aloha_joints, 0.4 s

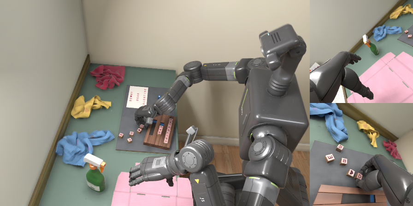R joints 65 22 -79 101 26 -95 91, 508 -60 30, 0 0 -100, 95 -32 0, 5, tips 15 32 124, 16 60 125, 6 44 73, -10 40 65, -22 39 59. L joints 36 68 6 132 73 -103 38, 377 350 275, 0 0 -100, -100 0 0, 96, tips 15 12 123, 21 -106 124, 4 -106 125, -13 -107 122, -28 -104 102. Torso joints 239. Base. Camera 337 762 1014, 10 -71 -70, -97 -22 8
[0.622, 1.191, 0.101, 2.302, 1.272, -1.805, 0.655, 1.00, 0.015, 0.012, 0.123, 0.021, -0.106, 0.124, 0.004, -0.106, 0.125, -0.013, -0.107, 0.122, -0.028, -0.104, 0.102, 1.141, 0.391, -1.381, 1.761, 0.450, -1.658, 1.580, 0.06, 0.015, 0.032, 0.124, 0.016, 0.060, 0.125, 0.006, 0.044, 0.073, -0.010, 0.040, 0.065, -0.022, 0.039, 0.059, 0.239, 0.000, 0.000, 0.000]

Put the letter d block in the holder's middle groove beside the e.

[0.622, 1.191, 0.101, 2.302, 1.272, -1.805, 0.655, 1.00, 0.015, 0.012, 0.123, 0.021, -0.106, 0.124, 0.004, -0.106, 0.125, -0.013, -0.107, 0.122, -0.028, -0.104, 0.102, 1.155, 0.392, -1.367, 1.777, 0.465, -1.679, 1.573, 0.00, 0.016, 0.045, 0.120, 0.017, 0.048, 0.121, 0.006, 0.044, 0.069, -0.010, 0.040, 0.061, -0.020, 0.039, 0.055, 0.239, 0.000, 0.000, 0.000]
